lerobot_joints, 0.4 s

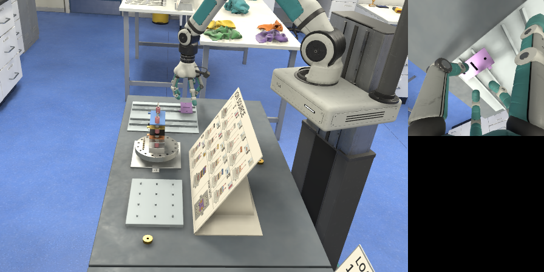R joints 57 44 102 0 34 -38, 352 -447 79, 0 1 -100, 94 -33 0, 55, tips 0 -36 146, 112 -36 130, 21 29 146, -21 29 147, -111 -36 131. Torso joints 803. Base. Camera 911 1026 793, -36 -79 -50, -93 37 8
{"j1.pos": 56.9, "j2.pos": 44.4, "j3.pos": 101.6, "j4.pos": 0.3, "j5.pos": 34.3, "j6.pos": -37.7, "grip.pos": 35, "thumb_x.pos": 0.0, "thumb_y.pos": -35.5, "thumb_z.pos": 146.3, "index_x.pos": 111.8, "index_y.pos": -36.3, "index_z.pos": 130.2, "middle_x.pos": 21.2, "middle_y.pos": 28.9, "middle_z.pos": 146.5, "ring_x.pos": -21.0, "ring_y.pos": 28.6, "ring_z.pos": 146.8, "little_x.pos": -111.2, "little_y.pos": -35.9, "little_z.pos": 130.8, "t1.pos": 802.7, "forward.pos": 0.0, "left.pos": 0.0, "turn_left.pos": 0.0}

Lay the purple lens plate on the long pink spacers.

{"j1.pos": 57.1, "j2.pos": 45.5, "j3.pos": 101.1, "j4.pos": 0.1, "j5.pos": 33.5, "j6.pos": -37.6, "grip.pos": 35, "thumb_x.pos": 0.0, "thumb_y.pos": -35.3, "thumb_z.pos": 146.3, "index_x.pos": 113.0, "index_y.pos": -36.7, "index_z.pos": 128.8, "middle_x.pos": 20.8, "middle_y.pos": 29.1, "middle_z.pos": 146.5, "ring_x.pos": -21.1, "ring_y.pos": 28.7, "ring_z.pos": 146.7, "little_x.pos": -113.2, "little_y.pos": -36.4, "little_z.pos": 128.7, "t1.pos": 802.7, "forward.pos": 0.0, "left.pos": 0.0, "turn_left.pos": 0.0}
